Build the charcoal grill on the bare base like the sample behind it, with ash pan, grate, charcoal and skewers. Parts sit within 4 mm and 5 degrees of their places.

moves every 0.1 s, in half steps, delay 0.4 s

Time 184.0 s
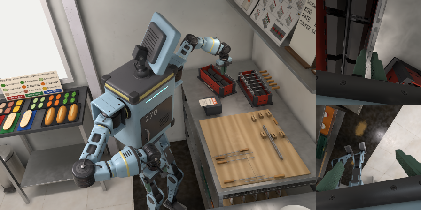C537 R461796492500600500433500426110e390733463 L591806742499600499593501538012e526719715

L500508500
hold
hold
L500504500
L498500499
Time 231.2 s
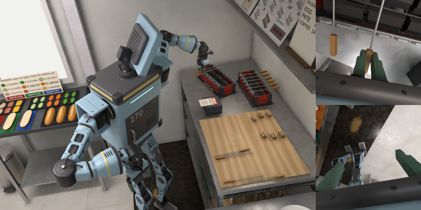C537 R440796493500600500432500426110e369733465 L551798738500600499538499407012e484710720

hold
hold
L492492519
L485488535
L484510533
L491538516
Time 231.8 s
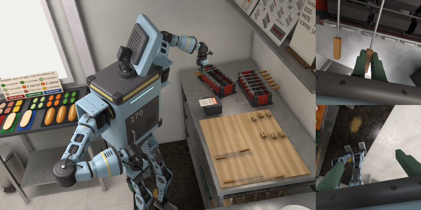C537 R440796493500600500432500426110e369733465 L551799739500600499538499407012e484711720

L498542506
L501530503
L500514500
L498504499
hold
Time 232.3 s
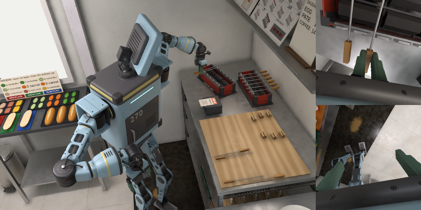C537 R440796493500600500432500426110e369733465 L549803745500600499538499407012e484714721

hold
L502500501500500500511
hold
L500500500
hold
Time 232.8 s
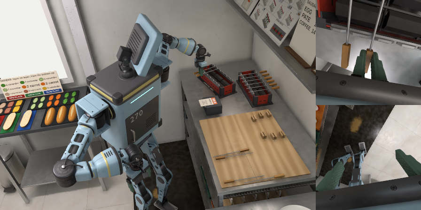C537 R440796493500600500432500426110e369733465 L549805745500600499538499407012e484715721

hold
hold
hold
L501474498
L502444494500502500500
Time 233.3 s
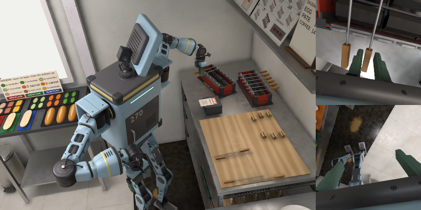C537 R440796493500600500432500426110e369733465 L549805745500600499538499407023e484715721

L505424476500512500500e480468498
L510422453498524499500
L518446422497540501500
L524476395499554502500
L528502377500564500500
L529512373500566500500
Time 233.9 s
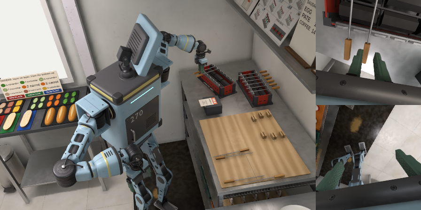C537 R441796493500600500432500426110e369733465 L549795743500600499534499406023e481710721

L527516372499566502500
L527518372497566501500e549512496
L529518373498566499500e556520494
L529518373498566499500e566520491
L525518372500566500500e578522485
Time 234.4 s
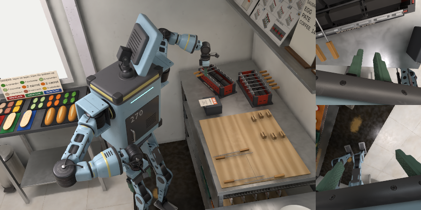C537 R440796493500600500432500426110e369733466 L555789716500600500485500401023e483705719

L525518372500566500500e582526479
L525518372500566500500
L523518371499566502500
L523516371499566502500
L523516373498566499497
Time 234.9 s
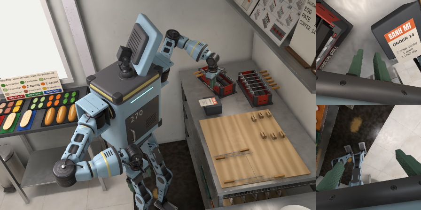C537 R440796493500600500432500426110e369733466 L562794681500600500431500428023e500709717

L521518372498566499500
L521518372500564500500
L521518371500566500500
L521516372500566500500
L519516372498566499500e568540402
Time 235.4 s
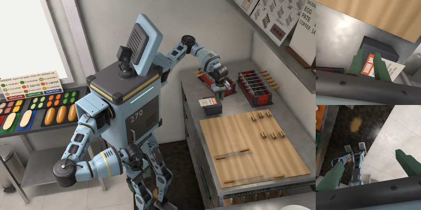C537 R441796493500600500432500426110e369733466 L568798644499600500401499488020e529721702

L519516372498566499500
L519516372498566499500
L517518371500566500500
L518518369500566500500
L518516369498566499500
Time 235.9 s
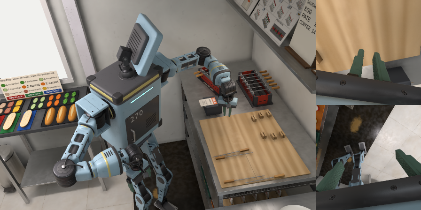C537 R441796493500600500432500426110e369733466 L573803613499600501409499542020e546731683

L518516376498564499500
L517514386500558500500e505510382
L511512409500546500500
L509508436498532499500
L505504470499516497500
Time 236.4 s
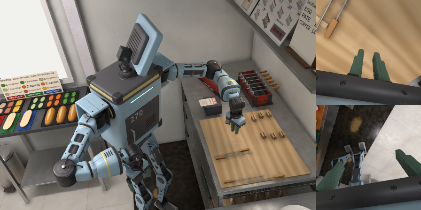C537 R441796493500600500432500426110e369733466 L577807578499600500450499587020e557740651

L502500492499506497500
hold
hold
L520510502500500500505
L540520506500500500510
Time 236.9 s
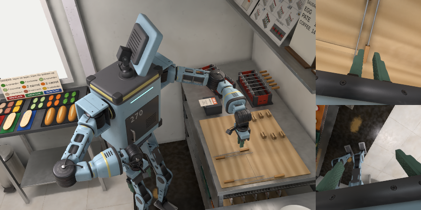C537 R441796493500600500432500426110e369733466 L580809556500600500486500599020e557742629

L548540507
L546554506
L530554505
L512542502
L502522501
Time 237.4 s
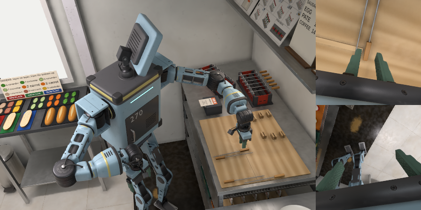C537 R440796493500600500432500426110e369733466 L586813557500600500486500599030e556744627

hold
hold
L499504502500502500470
hold
L499504504502500501500
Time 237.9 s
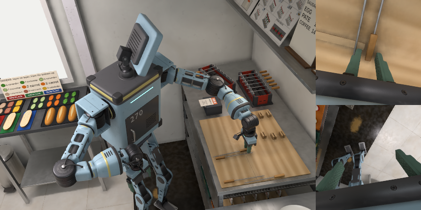C537 R440796493500600500432500426110e369733466 L591823558500600500486500599030e554748623

hold
hold
hold
L501476504
L500446506502498501500
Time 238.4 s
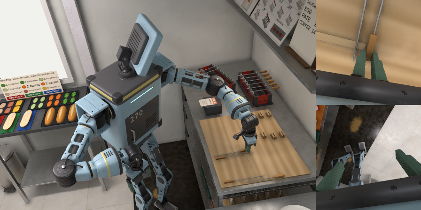C537 R440796493500600500432500426110e369733466 L591823558500600499487501599012e554748624

L499416510500492500500e516456530
L492410525500486500500e516452543
L486412546499474502500e515458567
L481422569499460502500e509466585
L475444593501448503500e501474603
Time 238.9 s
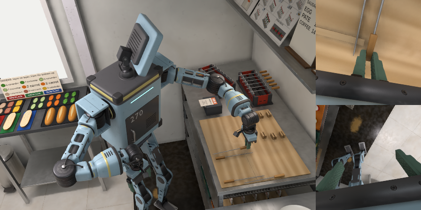C537 R441796493500600500432500426110e369733466 L591813559500600500484500599012e556743627

L472460609499440502500e492478615
L467484620501434503500e481486622
L466494623499430502500e471486621
L465500625499430502500e461482620
L467500626499430502500
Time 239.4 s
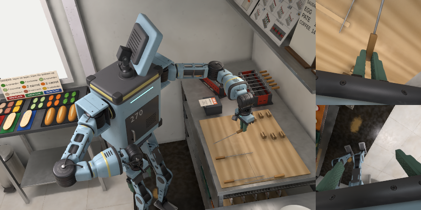C537 R441796493500600500432500426110e369733466 L586795579500600499448501585012e558734652

L465502625501430503500
L465500625500430500500
L468500624500430500500
L468502624499430502500
L466502623499430502500
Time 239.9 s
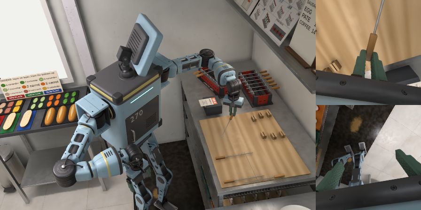C537 R440796493500600500432500426110e369733466 L578794609500600499410500543012e549730678

L466500623500430500500e406462573
L468500624500430500500
L468500624500430500500
L467500626500432500500
L467500626500432500500e403472535
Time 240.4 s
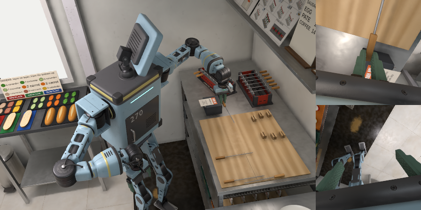C537 R441796493500600500432500426110e369733466 L568794646500600498404500472012e523719707

L467500626500430500500e406478527
L466500623500430500500e412480519
L468500624501430498500e420482515
L468500624501432498500e428488509
L468500624501432498500e437492506
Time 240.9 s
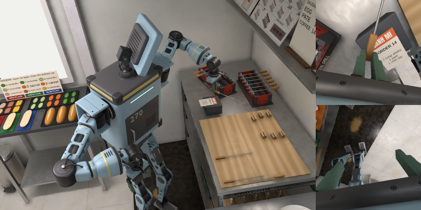C537 R440796493500600500432500426110e369733466 L560794676501600498435499424012e502711717

L466504623502432501500e449496503
L466506621503434499500
L469512612501438498500
L478520585500452500500
L486526552502472501500
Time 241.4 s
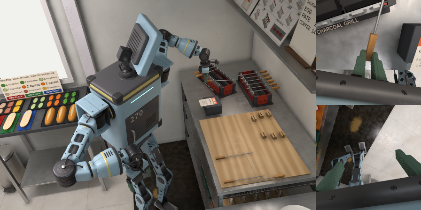C537 R440796493500600500432500426110e369733465 L552795710503600499495499400012e482707720

L495518524502488501500
hold
L501500498
hold
hold
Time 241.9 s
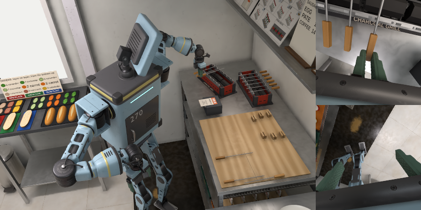C537 R440796493500600500432500426110e369733466 L546800732503600500537499407012e476709721

L500500500
L500508500
L500524500
L502532501
L502528501
L500518500
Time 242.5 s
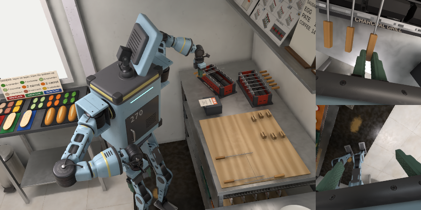C537 R440796493500600500432500426110e369733466 L546800732503600500537499407012e476710721

hold
hold
hold
hold
L500502500500500500511
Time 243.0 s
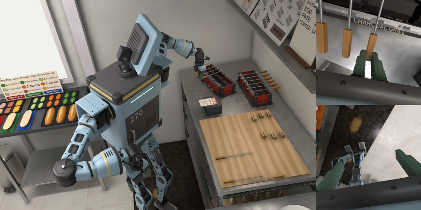C537 R441796493500600500432500426110e369733466 L546806732504600501538499407012e478712721

hold
hold
hold
hold
hold
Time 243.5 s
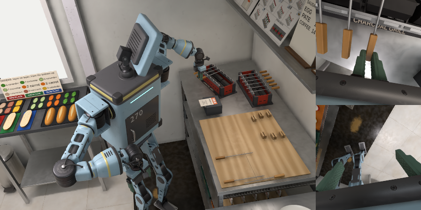C537 R440796493500600500432500426110e369733466 L546806732504600501538499407023e478712721

L503472499
L504442493
L508422475e483468495
L515422452500502500500
L528446423500504500500
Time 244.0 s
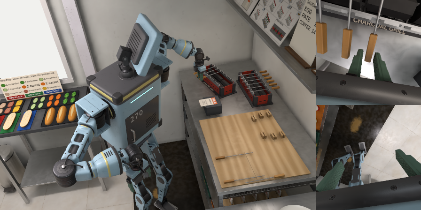C537 R440796493500600500432500426110e369733466 L546806732504600501538499407023e478712721

L538476397497504501500
L544500380497506501500
L544512373499506502500e564504495
L544516373500506500500e573514493
L544516373500506500503e581518490
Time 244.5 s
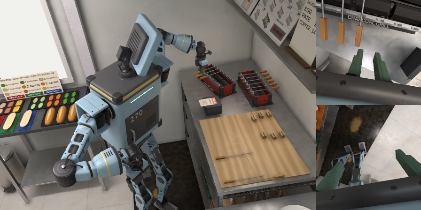C537 R440796493500600500432500426110e369733466 L549789722504600501536500407023e476704720

L541516375500506500500e586522485
L538516371499506502500e590528480
L532516370498506499500e590532474
L526516370498506499500e590538465
L520516370500506500500
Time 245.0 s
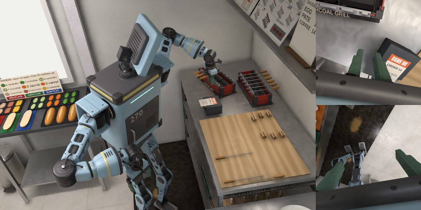C537 R440796493500600500432500426110e369733466 L561792686503600501531500405026e499706717

L514516368499506502500
L510516367500506500500
L506516368500506500500
L501516368500506500500
L499516370500506500503
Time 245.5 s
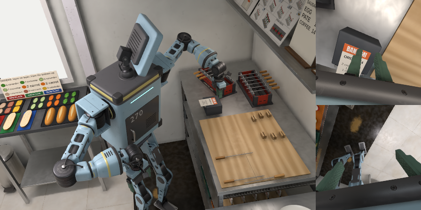C537 R440796493500600500432500426110e369733465 L568795655502600500526500403026e519714709

L495516367500506500500
L491516367499506502500e561544398
L487516366497506501500
L486514370498506499500
L482518371500506500500
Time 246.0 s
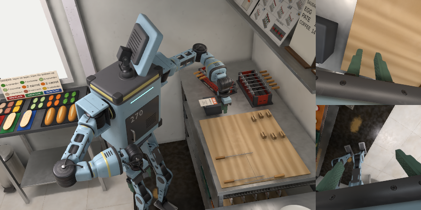C537 R440796493500600500432500426110e369733465 L569799619502600500521500402028e541728690

L480514368500506500500
L480514368500506500500e518526376
L478516369500506500500e508520375
L477516373498506499500e496518377
L478512382498506499500e488514385
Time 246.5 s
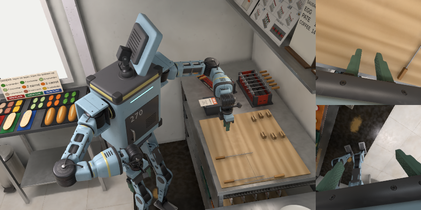C537 R440796493500600500432500426110e369733466 L565804580500600500515500401029e556742654

L482510409
L488508438500504500500
L496504467
hold
hold
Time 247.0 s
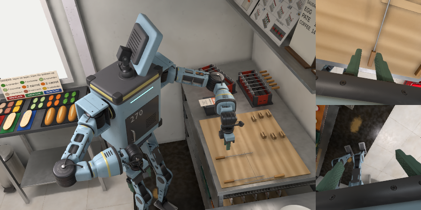C537 R440796493500600500432500426110e369733466 L559808547500600500510500400029e555746622

hold
L490510513
L478524524
L477544528
L480556523
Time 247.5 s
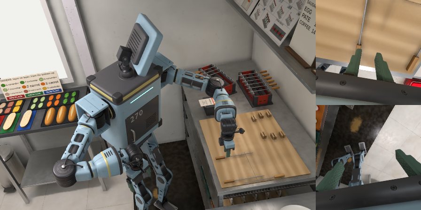C537 R441796493500600500432500426110e369733466 L558808541500600500508500400029e554747618

L487554515
L494540505
L500520500
hold
hold
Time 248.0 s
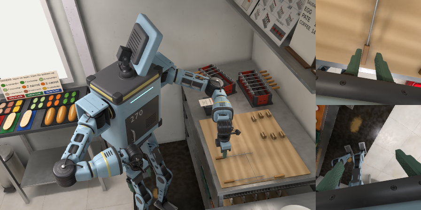C537 R440796493500600500432500426110e369733466 L553818547500600500508500400029e553753623

L500500500500498500471
hold
hold
hold
hold
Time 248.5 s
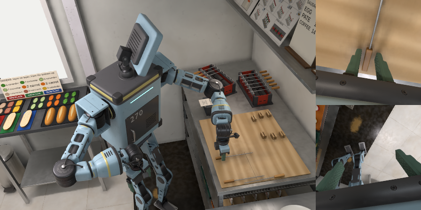C537 R440796493500600500432500426110e369733466 L553822547500600500508500400029e552754623

hold
L500472500
L502442507e513468512
L508424530
L515428561500498500500
L523450595500496500500
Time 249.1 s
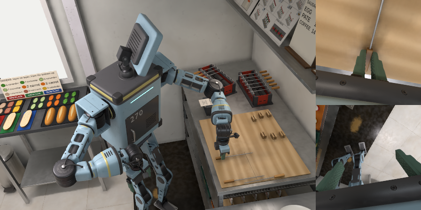C537 R440796493500600500432500426110e369733466 L553822547500600500509500400012e552754623

L530472618500494500500
L530486631499492502500
L530486631499492502500
L530486631502494501500e478460623
L530486633502494501500
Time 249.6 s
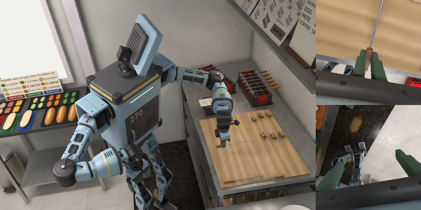C537 R440796493500600500432500426110e369733466 L556806559501600500511499401012e556745637

L528486632500494500500
L524486633500494500500
L522486632500494500500
L517486635502494501500
L511486633502494501500
